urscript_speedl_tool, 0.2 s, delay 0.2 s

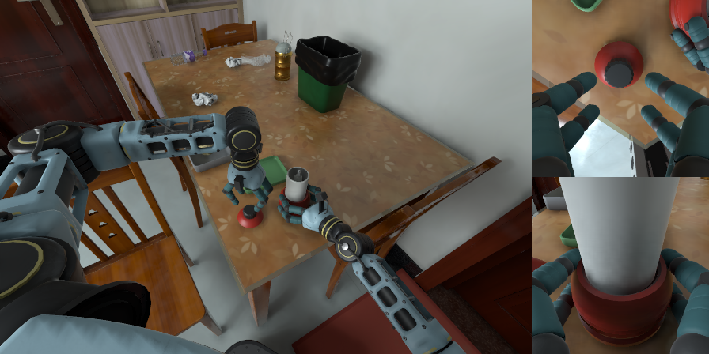R 84 542 408, -53 24 82, 84 0 54, 67, tips 19 -40 131, 19 43 131, -19 51 131, -19 -49 131. L -44 485 359, 0 100 0, 94 0 -33, 43, tips 19 30 131, 19 -30 131, -19 -29 131, -19 30 131. Base. Head 26 48. Camera 578, 0 74 67, 100 0 0

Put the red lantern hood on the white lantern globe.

speedl(in_tool([0.000, 0.000, 0.000, 0.00, 0.00, 0.00]), a=5) # right
rq_move(136) # right
set_thumb([0.000, 0.000, 0.000]) # right
set_index([0.000, 0.000, 0.000]) # right
set_middle([0.000, 0.000, 0.000]) # right
set_ring([0.000, 0.000, 0.000]) # right
speedl(in_tool([0.000, -0.005, 0.110, 0.00, 0.00, 0.00]), a=5) # left
rq_move(198) # left
set_thumb([0.000, -0.013, 0.000]) # left
set_index([0.000, 0.023, -0.005]) # left
set_middle([0.000, 0.023, -0.001]) # left
set_ring([0.000, -0.018, -0.001]) # left
set_base([0.000, 0.000, 0.00])
set_head([0.00, 0.00])
